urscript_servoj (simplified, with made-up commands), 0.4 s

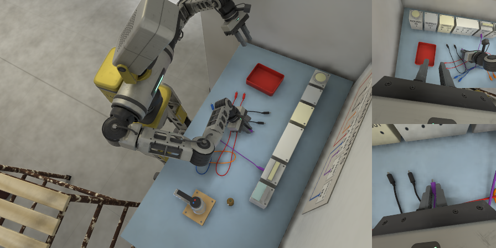R joints 76 -6 -118 83 -139 71 110, 444 84 16, 57 1 -82, 1 -100 0, 11. L joints -23 58 54 139 -97 92 7, 334 360 284, 59 -19 -79, -31 -95 0, 27. Torso joints 471. Base. Camera 525 -426 1274, -27 32 -91, 92 37 -14
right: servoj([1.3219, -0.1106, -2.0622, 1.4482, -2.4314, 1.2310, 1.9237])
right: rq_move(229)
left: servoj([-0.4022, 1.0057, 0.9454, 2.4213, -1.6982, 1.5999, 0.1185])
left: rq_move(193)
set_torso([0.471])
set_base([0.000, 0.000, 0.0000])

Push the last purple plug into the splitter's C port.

right: servoj([1.3443, -0.0865, -2.0454, 1.4716, -2.4147, 1.2442, 1.9191])
right: rq_move(254)
left: servoj([-0.4020, 1.0063, 0.9452, 2.4217, -1.6983, 1.5998, 0.1194])
